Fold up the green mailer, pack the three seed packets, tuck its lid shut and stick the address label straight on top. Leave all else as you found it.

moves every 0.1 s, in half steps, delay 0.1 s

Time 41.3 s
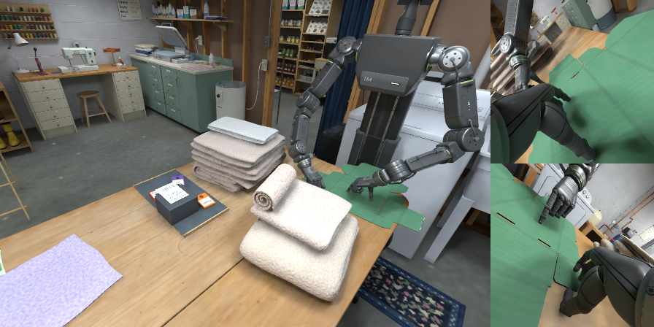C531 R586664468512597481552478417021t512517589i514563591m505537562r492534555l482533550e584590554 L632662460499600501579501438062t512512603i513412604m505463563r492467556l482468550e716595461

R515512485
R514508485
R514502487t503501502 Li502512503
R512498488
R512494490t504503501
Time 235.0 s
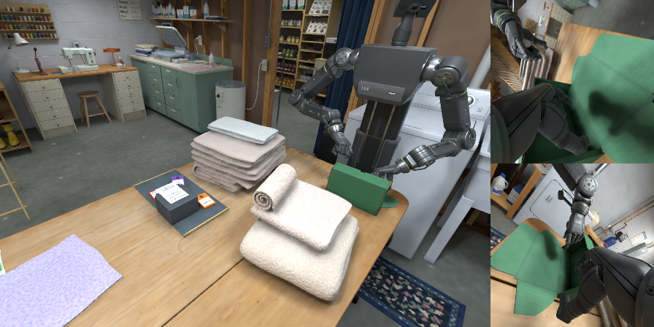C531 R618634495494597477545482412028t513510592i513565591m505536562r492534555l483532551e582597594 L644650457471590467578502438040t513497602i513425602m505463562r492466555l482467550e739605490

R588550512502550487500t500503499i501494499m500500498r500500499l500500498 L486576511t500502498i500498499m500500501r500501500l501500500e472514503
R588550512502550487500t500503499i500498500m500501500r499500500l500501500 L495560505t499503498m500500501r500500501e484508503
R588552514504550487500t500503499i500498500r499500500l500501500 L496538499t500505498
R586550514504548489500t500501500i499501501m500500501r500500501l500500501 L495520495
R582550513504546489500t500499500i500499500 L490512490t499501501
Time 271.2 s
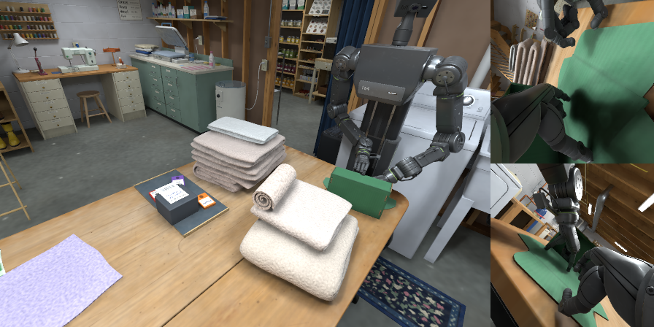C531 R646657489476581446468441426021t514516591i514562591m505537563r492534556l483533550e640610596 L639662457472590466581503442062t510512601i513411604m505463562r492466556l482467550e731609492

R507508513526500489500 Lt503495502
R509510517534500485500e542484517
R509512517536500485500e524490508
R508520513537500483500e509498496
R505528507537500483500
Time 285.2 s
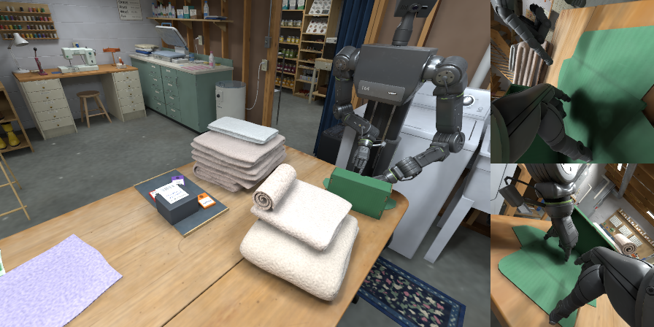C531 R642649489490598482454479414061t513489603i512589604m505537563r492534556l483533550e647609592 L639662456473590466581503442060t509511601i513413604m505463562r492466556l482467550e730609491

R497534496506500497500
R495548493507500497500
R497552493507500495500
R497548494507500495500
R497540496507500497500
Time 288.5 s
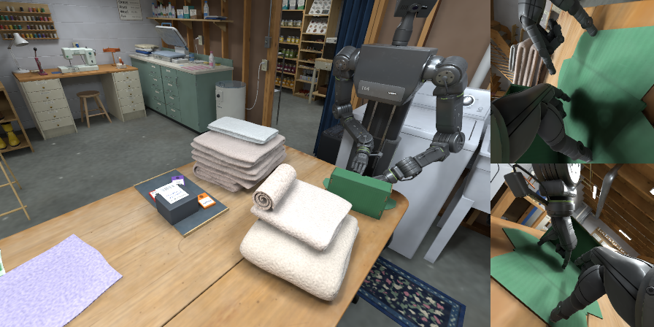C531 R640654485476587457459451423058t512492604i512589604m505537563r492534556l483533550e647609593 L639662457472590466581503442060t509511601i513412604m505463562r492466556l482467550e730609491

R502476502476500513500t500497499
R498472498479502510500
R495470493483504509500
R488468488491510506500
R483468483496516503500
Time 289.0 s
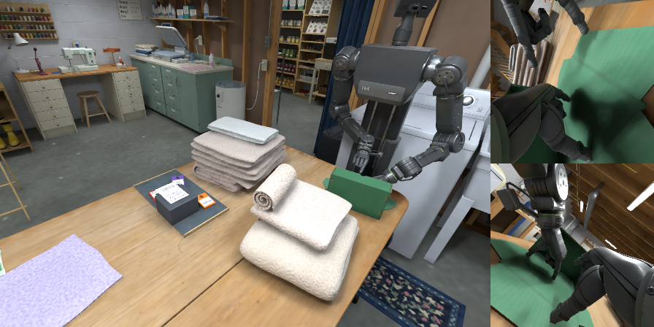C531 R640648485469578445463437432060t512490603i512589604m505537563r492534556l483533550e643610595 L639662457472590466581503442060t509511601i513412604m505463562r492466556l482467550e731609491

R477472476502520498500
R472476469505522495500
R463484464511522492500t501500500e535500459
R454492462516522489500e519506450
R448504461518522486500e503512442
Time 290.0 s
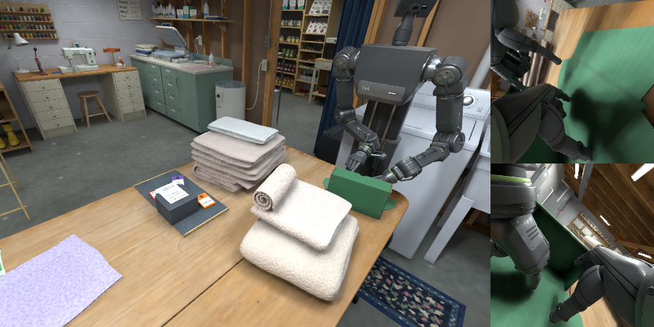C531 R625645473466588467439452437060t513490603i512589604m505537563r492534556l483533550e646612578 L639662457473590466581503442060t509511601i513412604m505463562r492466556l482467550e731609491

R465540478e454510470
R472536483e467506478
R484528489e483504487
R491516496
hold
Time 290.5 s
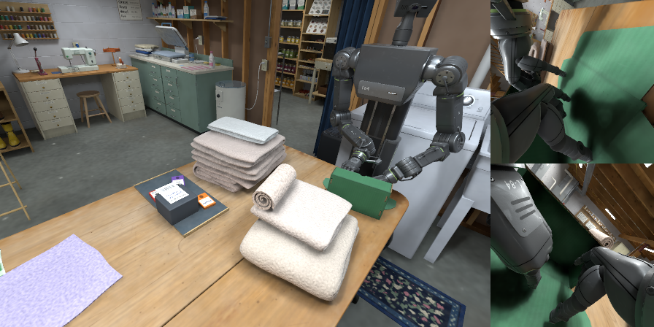C531 R619652469470591470436458436060t513490603i512589604m505537563r492534556l483533550e638614572 L639662457472590466581503442060t509511601i513412604m505463562r492466556l482467550e731609491

hold
hold
R500500500
R504486509500496500500
R508470521500492500500
R518458533500484500500
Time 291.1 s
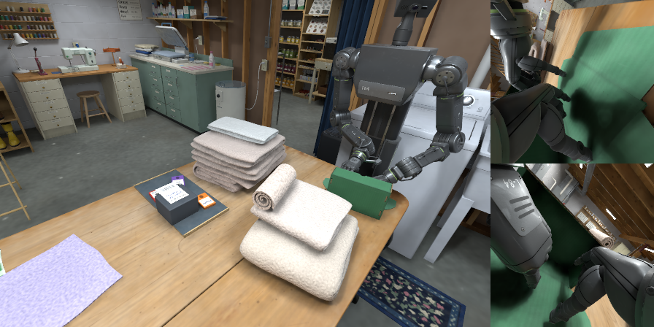C531 R619651469470591470437458435060t513490603i512589604m505537563r492534556l483533550e638614572 L639662457472590466581503442060t509511601i513412604m505463562r492466556l482467550e731609491

R530456543502476500500
R540462560507472495500
R544472571514470489500
R531484559512478490500
R519492535 Li509513503
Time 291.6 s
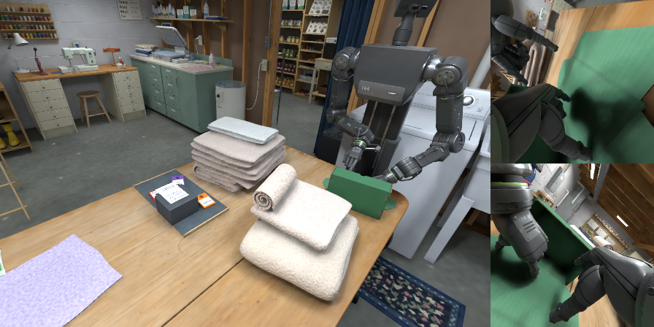C531 R626643480478593470447463424060t513490603i512589604m505537563r492534556l483533550e636614584 L639662457472590466581503442060t509511601i513412604m505463562r492466556l482467550e731609491

hold
hold
R500504500502500500500
hold
hold
hold
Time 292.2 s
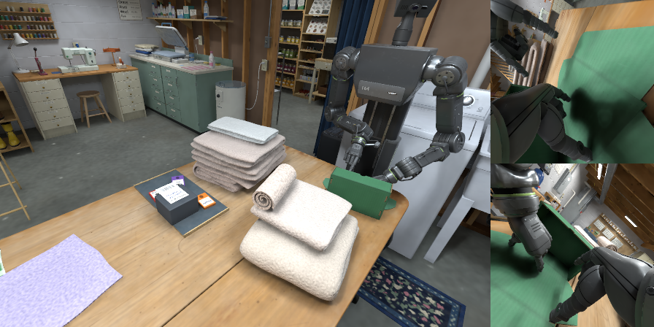C531 R628642483481594472449466421060t513490603i512589604m505537563r492534556l483533550e635613589 L639662457472590466581503442060t509511601i513412604m505463562r492466556l482467550e731609491

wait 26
R520508507496496501500t500508500i500495501e500498510 L503518504
R539512515494494503500t500513496i500490499e506494521 L505514503
R557518524493492503500t500517489i500489496 L509514502499504494500
R562520529493492503500t500514488i500488489 L517514503
R564520529493490503500t500511491i500489488 L529514503499506494500
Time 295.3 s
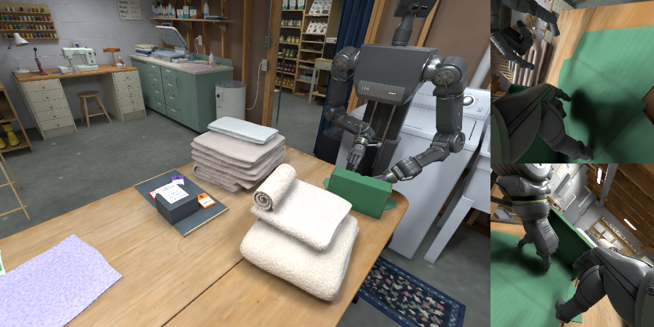C531 R633644485480593469452463421039t513505597i513577602m505537563r492534556l483533550e636612591 L639661457473590467581503442060t510510601i514413604m505463562r492466556l482467550e731609491

R566520528493490503500t501509496i501490491 L539516503497508494500t506497501
R566520526493490503500t500502498i501492496 L551516501497512494500t505497501
R568520528493490503500t500504499i500498499 L557516501497512494500
R568520526493490503500t500500499 L563516498499514494500
R568520526491490504500t500505499i500496499m500500499r500500499l500500499 L563518500499512496500
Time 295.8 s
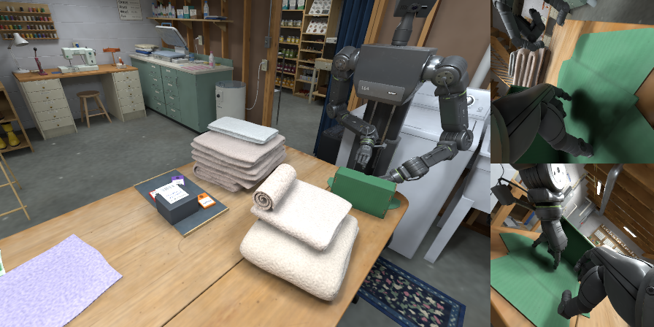C531 R646647491480591463458458420024t513514590i513565591m505537563r492534556l483533550e640610596 L646661457471590468578502437057t512507602i516412604m505463562r492466556l482467550e737606490

R566520526491490504500t500499500i500498500m500499500l499500500 L559518499499512496500t502500500
R566520528493490503500t500501500i501497499m500500499 L553518498499512496500t504500500i505513503
R566520528493490505500t500507499i501491498m500500498r500500498l500500499 L544516498e528482495
R562520525493492505500t500500501i500499500m500501500r500500501l501500500 L534518498497508494500t504500500
R546516518494494503500t501505499i501495499m500500499r500500499l501500499 L522520498i504513503
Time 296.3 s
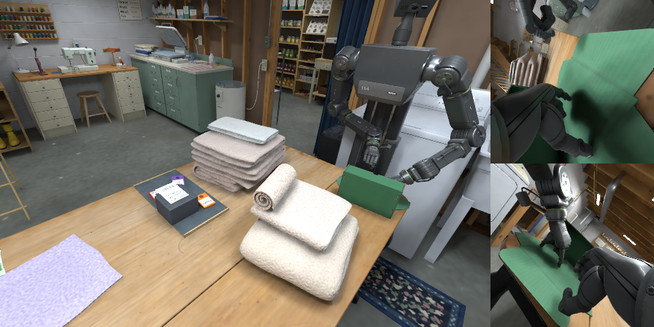C531 R659650496480588456465452420016t513519590i514558590m505537561r492534554l482533549e643608600 L656661457469590470574503432057t511507602i516412604m505463562r492466556l482467550e745601487

Rt500497501i499505502m500500501r500500501l500500501 L514524499
Lt505500500i504513503
Ri499504501m500500501 Lt504500500i504513503
Rt500498500
hold
Lt507501501
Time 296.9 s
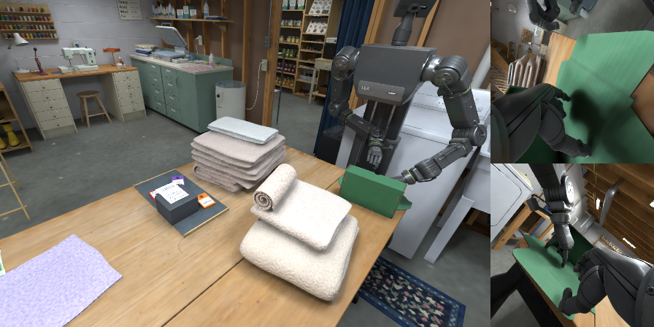C531 R664651498480586454467450420020t513517590i514562591m505537562r492534555l482533550e643608600 L658662458469590469573502431057t509506602i512411603m505463562r492466556l482467550e746600488

R500502498
Lt506501500
Lt503500500
Lt507501500i506513504
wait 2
Li507513504
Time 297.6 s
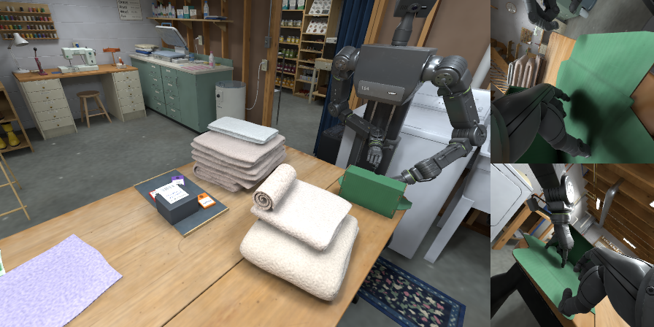C531 R664651498480587454467450420021t514516590i514562591m505537562r492534555l482533550e643608600 L658662458469590469573501431056t509506603i512411604m505463562r492466556l482467550e747600488

hold
hold
hold
hold
Li507513503
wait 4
Li508513504
hold
hold
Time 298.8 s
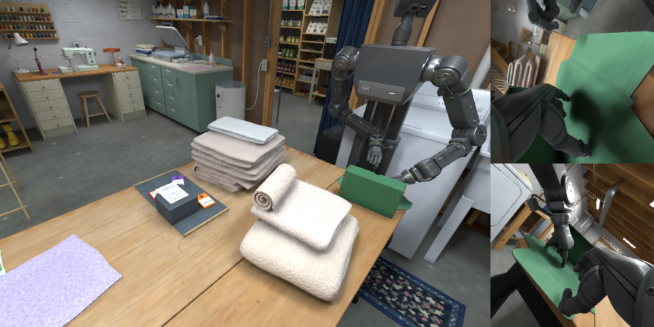C531 R664651498480587454467450420021t514516590i514562591m505537562r492534555l482533550e643608600 L658662458469590469573501431057t509506603i512411604m505463562r492466556l482467550e747600488

hold
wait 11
R490528500493498503500
R480552504485496507500
R478570504485496507500
R484572501
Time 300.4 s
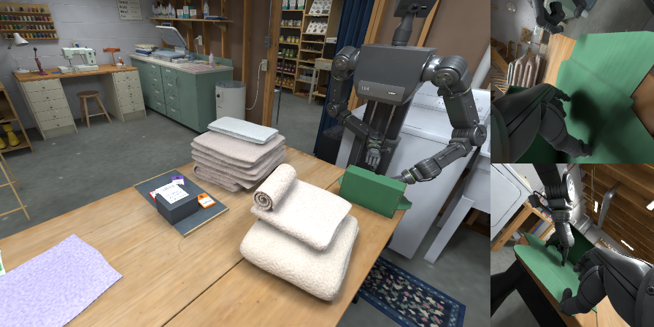C531 R662655498479584450469446422021t514516590i514562591m505537562r492534555l482533550e641608599 L658662458469590469573501432056t509506603i513411604m505463562r492466556l482467550e747600488

R491564498
R495554497
R492536491500500500500
R487520484
R484510481
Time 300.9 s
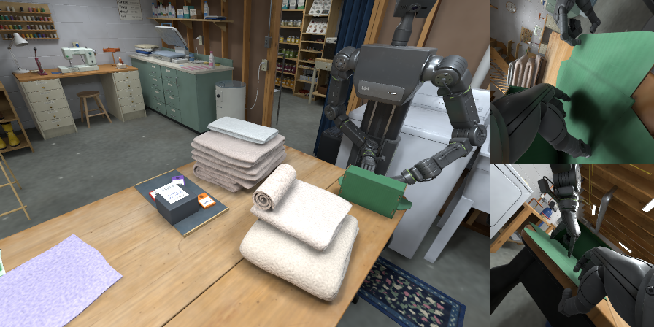C531 R660665498478582447470443424021t514516590i514562591m505537562r492534555l482533550e637611594 L658661458469590469573501432056t509506603i513412604m505463562r492466556l482467550e747600488

R486504480
R489498484
R493490487
R494484491
R494478491
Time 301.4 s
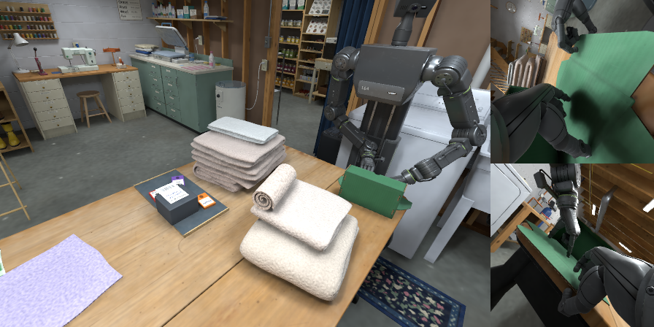C531 R658665495478582447470443424021t514516590i514562591m505537562r492534555l482533550e637612593 L658661458469590469573501432056t509506603i513412604m505463562r492466556l482467550e747600488

R492474489502500500500 Li507513503
R492470487506500497500
R489466484509498496500
R486464480513496495500
R483462473517492493500t499502499
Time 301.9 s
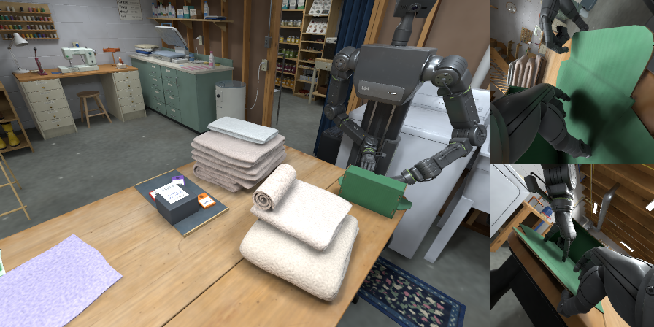C531 R657659494479584450469446422022t514515591i514562591m505537562r492534555l482533550e637611595 L658661458469590469573501432057t509506603i513411604m505463562r492466556l482467550e747600488

R480462469519490492500e501498504
R475464462521490492500t498503499
R469468455521488492500
R464478450521488494500t498504499
R464488448521486494500
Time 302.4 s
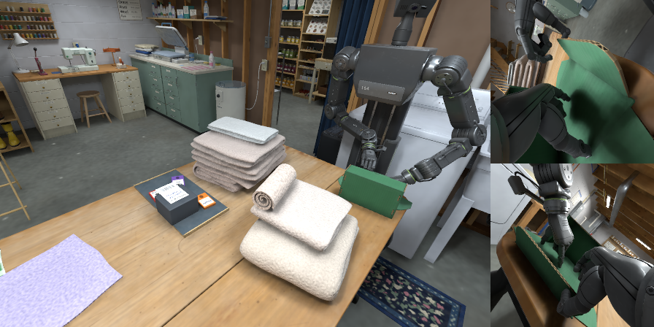C531 R653652488486591460472458414022t514515591i514562591m505537562r492534555l482533550e637611595 L658662458469590469573501432057t509506603i513411604m505463562r492466556l482467550e746600488

R462500448515486495500
R462510448509486496500t498505498
R464522452504486499500
R467532455502486500500t498505498
R472542460500488500500t498504499
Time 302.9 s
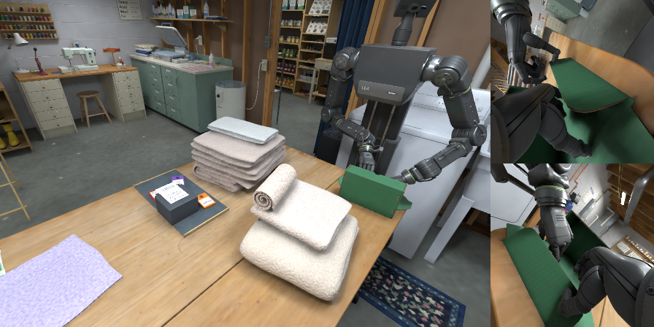C531 R646652480492594466479465408021t514516590i514562591m505537562r492534555l482533550e630614587 L658661458469590469573501432057t509506603i513411604m505463562r492466556l482467550e747600488

R476548468500490500500
R483540477
hold
Rt499501501
hold
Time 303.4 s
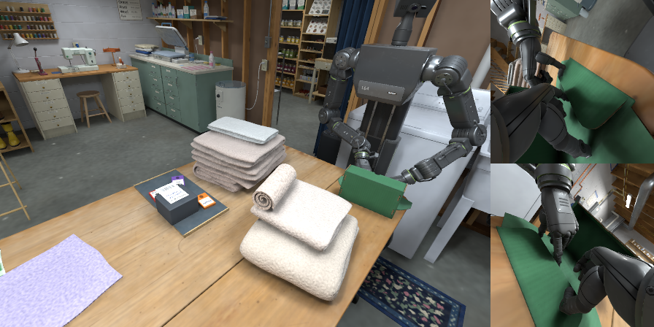C531 R643658475494594466484466407018t513519589i514562591m505537562r492534555l482533550e625615582 L658661458469590469573501432057t509506603i513411604m505463562r492466556l482467550e747600488

Rt500500501
Rt500499501
hold
R500500500t500498502
R508478509500504500500
R518454519500508500500t500497501e513496524
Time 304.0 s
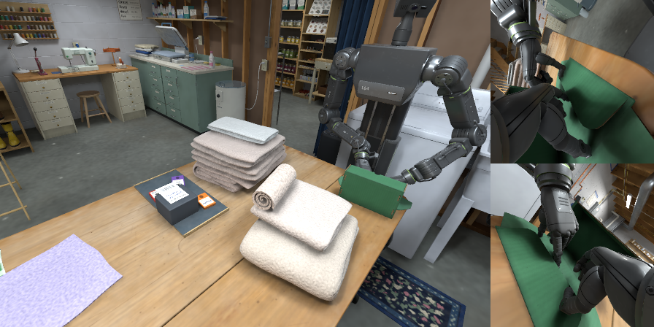C531 R643658475494594466484466407018t513519590i514562591m505537562r492534555l482533550e625615581 L658661458469590469573501432057t509506603i513411604m505463562r492466556l482467550e747600488

R529446535500512500500
R537452546502514500500t501497501
R545460555502514500500
R545466555
R534476538t500500499
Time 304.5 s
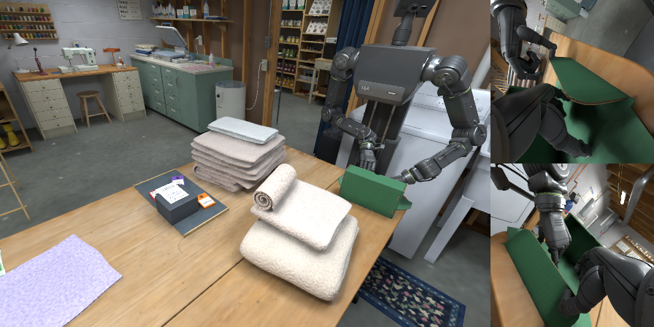C531 R649648483491594467477466409022t514515592i514562591m505537562r492534555l482533550e631613588 L658661458469590469573501432057t509506603i513411604m505463562r492466556l482467550e747600488

Rt500501499
hold
hold
R502504498 Li506513504
hold
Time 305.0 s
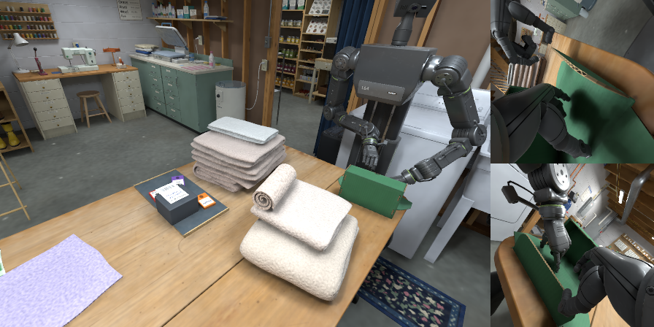C531 R652646487491594467476466409021t514516591i514562591m505537562r492534555l482533550e635612593 L658661458469590469573501432057t509506603i513411604m505463562r492466556l482467550e747600488

hold
hold
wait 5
R483498517507488503500 L502516498502502500500
R467494539511476506500 L500508500500500502500
R452492550516464507500e389492529 L500502502i506513503
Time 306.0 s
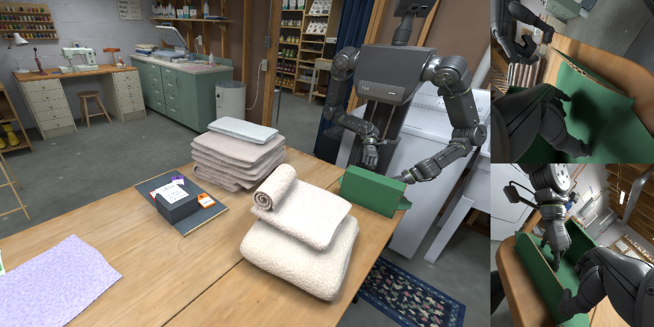C531 R651646488491594468478467408021t514516591i514562591m505537562r492534555l482533550e634612593 L658661458469590469573502431056t509506603i513412604m505463562r492466556l482467550e747600488

R450494548516458509500e374486522 L498496500
R450498538516456509500 L488490490501490496500
R453502529514456510500 L478490480501482494500t502499500i504509502
R453508521512456510500 L478500480499480494500t500502500i500506501
R454512513512456510500 L483512487t499503500i498501500
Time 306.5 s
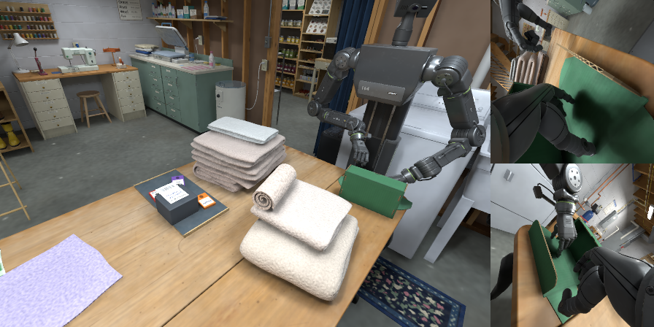C531 R642644496493597476507476403021t514516591i514562591m505537562r492534555l482533550e612609597 L656660456471590468577502436052t515507603i519423607m505463562r492466556l482467550e746601489

R455514510510454508500 L493520495i496490498
R456514506512454508500 L498526500t498502500i496488497
R456518504511454506500 L500528500i497487496
R457522500513454504500 L498526500i498491496
R460528495512456500500 L500524500t500498501
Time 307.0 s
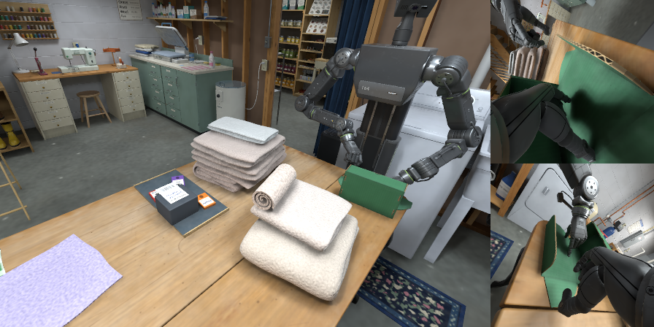C531 R634647498493598481538484409021t514516591i514562591m505537562r492534555l482533550e591603592 L654661455473590467579501439061t512512603i512414605m505463562r492466556l482467550e744602490

R463532489514456497500 Li501493497
R464534482515456495500 Lt503497501i502493497
R465536478517456493500 Li504493497
R465538478517456491500 Lt505497501
R467538478517460491500 L497520496502502500500t506496502i505493498
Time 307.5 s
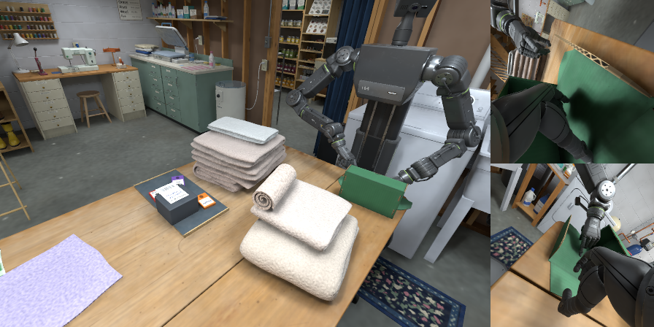C531 R627653497499599489563492423021t514516591i514562591m505537562r492534555l482533550e575594581 L655662455474590466580500439062t509513602i509412604m505463562r492466556l482467550e744602490

R474528482513470493500 Li506493498
Lt507495502
Li506496499
Lt508493503i507498500
Li507499500
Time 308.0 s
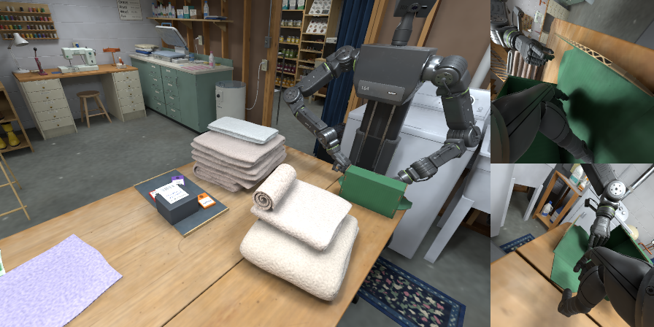C531 R623657495504600495575494434021t514516591i514562591m505537562r492534555l482533550e568588569 L654662455474590465580500440066t510513602i511407602m505463562r492466556l482467550e743603490

Li507500501
R501514496 Lt509492503i507501501
R505534493 Li507502502
R506548491500498500500 Lt509491503i507503502
R505554493 Li507504502
R507544493 Lt510490503i507505502
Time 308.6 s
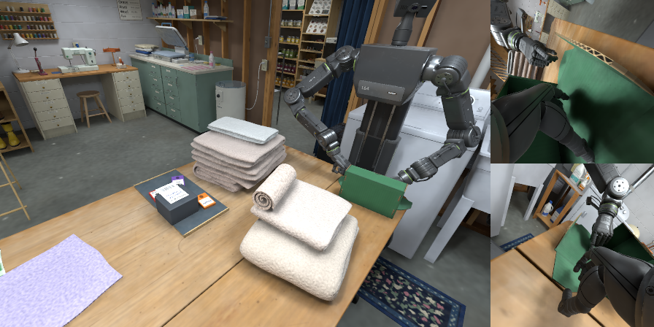C531 R624660494504600496575494434021t514516591i514562591m505537562r492534555l482533550e569589568 L654662455474590465580500440065t511513602i512407602m505463562r492466556l482467550e743603490

R510528490 L502520500
R516514487 Lt510489504i506506503
R518510486 Lt510488504i506507503
R515510485i499503502 Li506508503
R515510485i499504502 Lt510488504i506509503
